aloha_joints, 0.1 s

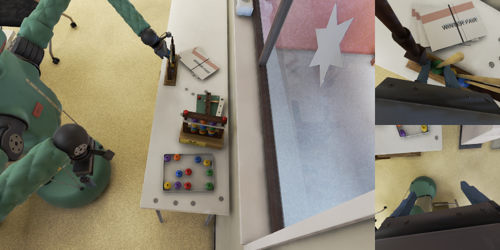R joints 7 118 20 128 128 -92 42, 470 -402 385, 0 0 -100, 0 -100 0, 110. L joints 127 59 -142 118 60 -49 75, 778 389 63, 57 5 -82, 8 -100 0, 32. Torso joints 460. Base. Camera 731 -736 1221, 7 49 -87, 99 -10 3
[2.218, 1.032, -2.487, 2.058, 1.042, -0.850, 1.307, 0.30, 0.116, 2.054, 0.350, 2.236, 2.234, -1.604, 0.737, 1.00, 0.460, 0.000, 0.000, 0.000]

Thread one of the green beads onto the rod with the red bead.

[2.217, 1.031, -2.485, 2.056, 1.046, -0.851, 1.304, 0.43, 0.116, 2.054, 0.350, 2.236, 2.234, -1.604, 0.737, 1.00, 0.460, 0.000, 0.000, 0.000]
